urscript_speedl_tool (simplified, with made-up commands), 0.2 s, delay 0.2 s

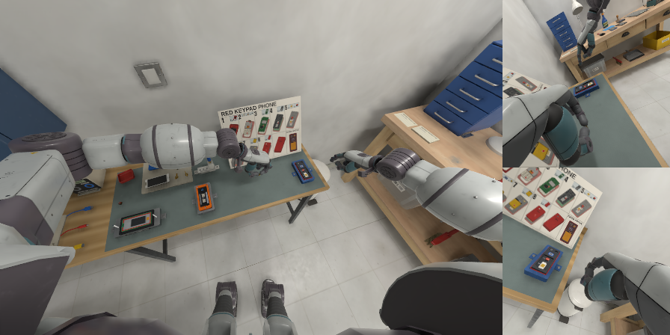R 430 663 419, 0 100 -1, -15 1 99, 0, tips 44 96 117, 40 136 150, 7 50 80. L 36 662 410, 3 100 -9, -91 0 -41, 0, tips 24 -45 133, 27 -69 136, 9 -54 88. Base. Head 2 56. Camera 758, 0 83 56, 100 0 0

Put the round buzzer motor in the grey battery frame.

right: speedl(in_tool([0.000, 0.000, 0.000, 0.00, 0.00, 0.00]), a=5)
right: rq_move(254)
right: set_thumb([0.000, 0.000, 0.000])
right: set_index([0.000, 0.000, 0.000])
right: set_middle([0.000, 0.000, 0.000])
left: speedl(in_tool([0.000, 0.000, 0.000, 0.00, 0.00, 0.00]), a=5)
left: rq_move(255)
left: set_thumb([0.000, 0.000, 0.000])
left: set_index([0.000, 0.000, 0.000])
left: set_middle([0.000, 0.000, 0.000])
set_base([0.022, -0.083, -0.04])
set_head([0.00, 0.00])
